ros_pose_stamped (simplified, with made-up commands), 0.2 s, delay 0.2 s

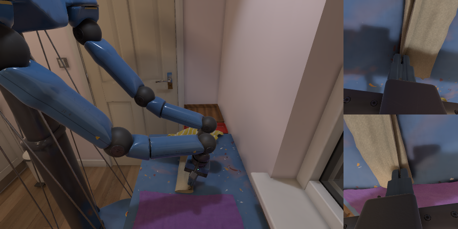R 517 -61 859, -25 3 -97, 96 -15 -25, 2. L 541 79 854, -25 4 -97, -95 15 26, 2. Base. Camera 494 -612 1504, -7 87 -48, 100 6 -5
right_pose: {position: {x: 0.5169, y: -0.0606, z: 0.8586}, orientation: {x: -0.754, y: -0.645, z: 0.085, w: 0.095}}
right_gripper: {position: 0.0021}
left_pose: {position: {x: 0.5408, y: 0.0791, z: 0.8545}, orientation: {x: 0.644, y: -0.754, z: -0.100, w: 0.084}}
left_gripper: {position: 0.0021}
base: {forward: 0.0000, left: 0.0000, turn_left: 0.000}

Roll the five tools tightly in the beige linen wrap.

right_pose: {position: {x: 0.5267, y: -0.0619, z: 0.8581}, orientation: {x: -0.754, y: -0.645, z: 0.083, w: 0.094}}
right_gripper: {position: 0.0033}
left_pose: {position: {x: 0.5469, y: 0.0788, z: 0.8534}, orientation: {x: 0.645, y: -0.755, z: -0.094, w: 0.080}}
left_gripper: {position: 0.0030}
